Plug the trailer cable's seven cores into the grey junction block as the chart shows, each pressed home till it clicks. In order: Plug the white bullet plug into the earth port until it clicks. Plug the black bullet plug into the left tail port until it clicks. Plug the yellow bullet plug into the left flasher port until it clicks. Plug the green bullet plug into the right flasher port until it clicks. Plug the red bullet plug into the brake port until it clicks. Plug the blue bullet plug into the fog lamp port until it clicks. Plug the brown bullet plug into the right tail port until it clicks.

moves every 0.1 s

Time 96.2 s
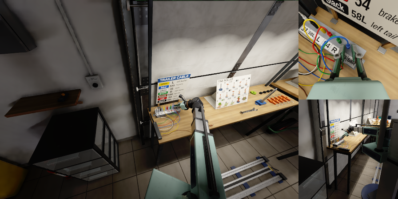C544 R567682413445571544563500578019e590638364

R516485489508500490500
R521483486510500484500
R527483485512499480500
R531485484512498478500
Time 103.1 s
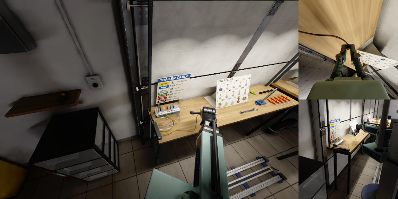C544 R616671383530579553505443582011e589626330

R466489523510503523500
R467490523508503524500
R467492523507503524500
R468493524505503525500
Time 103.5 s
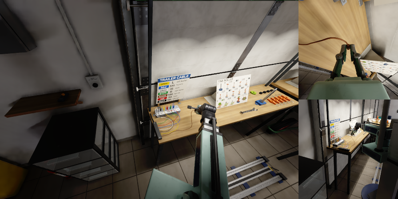C544 R605668391511579561524439575011e589623333

R468495524504503525500
R468497524502502526500
R469498524501502526500
R469500524499502526500
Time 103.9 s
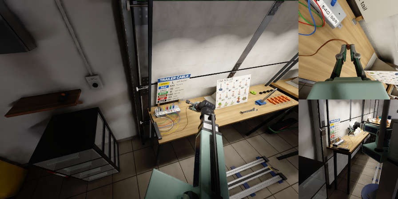C544 R594667399491577563543446572011e590623339

R469502525497502525500
R469505525496502525500
R470508525494501525500
R472510524493501525500
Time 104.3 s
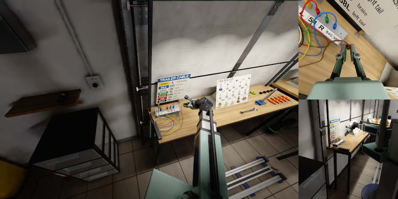C544 R584668407471574561558463573011e592625349

R474513522491500524500
R478515519490500522500
R482517516489500520500
R487516512490500517500
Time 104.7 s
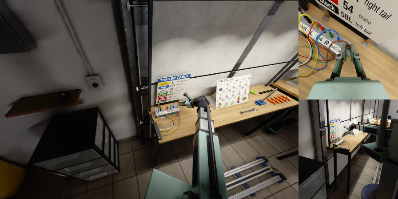C544 R577673413453570553564486575011e595631360

R491516508491500513500
R495512505
R497508502497500504500
R498505501
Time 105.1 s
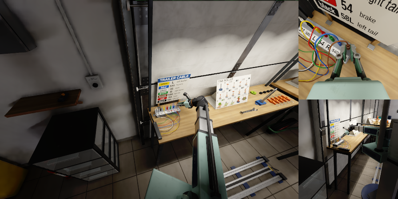C544 R574677416445568548565500576011e597636365

R499503500
hold
hold
hold
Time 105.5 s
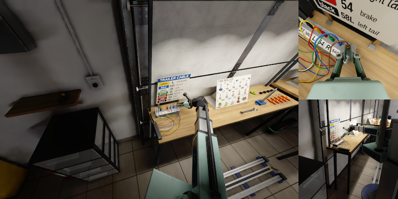C544 R574678416444568548565500576011e597636365

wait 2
R500501500
R500502500
R500504500
R500505500
R500507500
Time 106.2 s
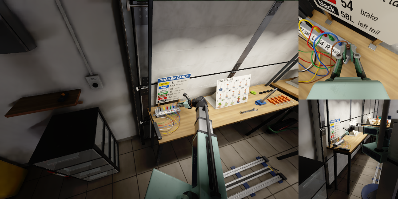C544 R574679416444568548565500576011e597637365

R500507500
R500507500
R500509500
R500509501
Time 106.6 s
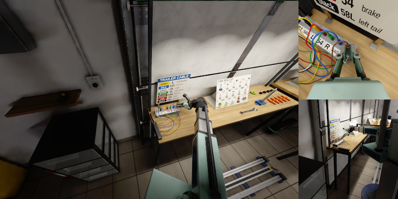C544 R574681415444568548565500576011e597639365

R500510501
R500510501
R500511501
R500511501
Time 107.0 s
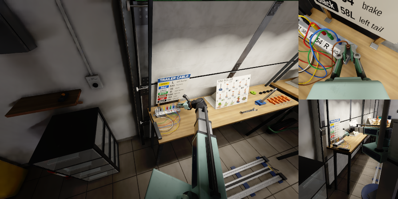C544 R574682416444567548565500576011e597641365

R500510501
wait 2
R500504501
R500501501
R500499501
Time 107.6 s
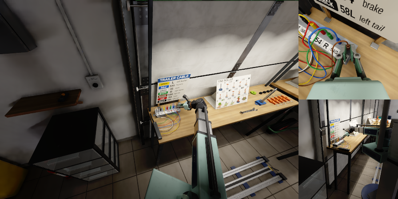C544 R574683416444567548565500576011e598641365

R500498501
hold
hold
hold
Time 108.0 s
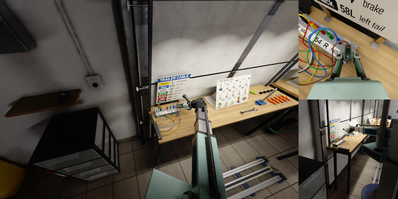C544 R574683415444568547565501576011e597640365

R500500500500500500500
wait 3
R500500500500500500510
R500500500500500500508
hold
hold
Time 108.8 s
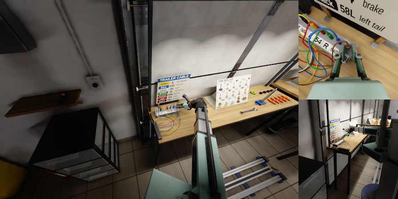C544 R574683415444569547565501576019e597641365

R501498499
R504494497501500500500
R509488493
R514481489
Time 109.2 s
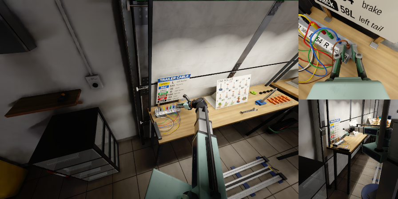C544 R576681414445568548565500576019e599638363

R519475486
R523469483
R527464482
R528462481
